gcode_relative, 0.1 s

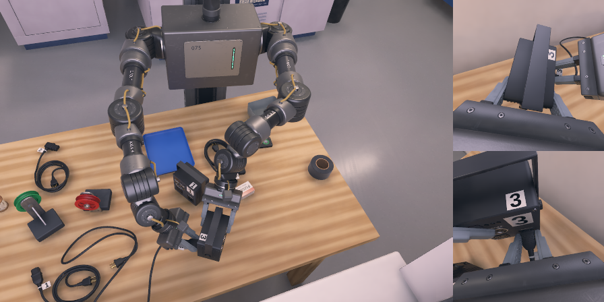R 768 -136 108, 24 59 -77, 92 -39 0, 27. L 737 -65 151, 60 -26 -76, -39 -92 0, 70. Base. Camera 1134 -155 1090, -58 14 -81, 15 99 6

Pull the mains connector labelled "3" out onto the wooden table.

T1 G91 G1 X-2.0 Y-3.2 Z0.1 A-0.5 B0.2 C-0.5 S0.0
T2 G91 G1 X0.0 Y0.0 Z0.0 A0.0 B0.0 C0.0 S53.3
